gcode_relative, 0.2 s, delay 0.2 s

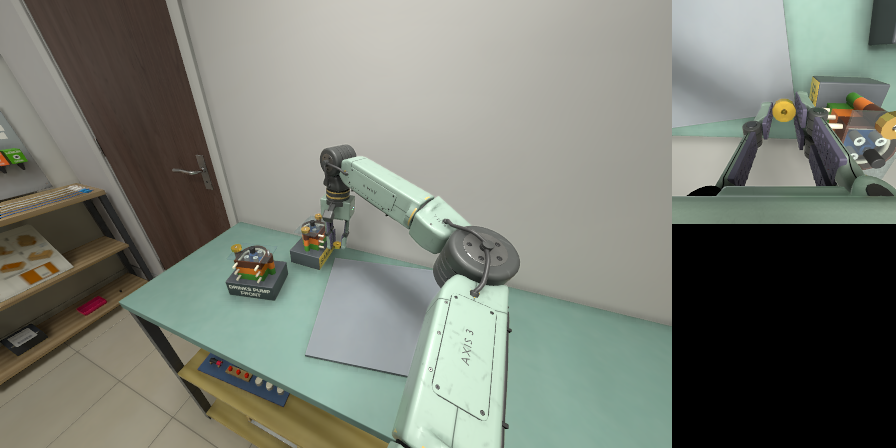R 754 236 918, 0 1 -100, -3 100 1, 26. Base. Camera 240 34 1314, 79 32 -52, 37 -93 0

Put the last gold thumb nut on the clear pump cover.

G91 G1 X-15.8 Y17.5 Z39.3 A-0.1 B0.0 C9.4 S16.3
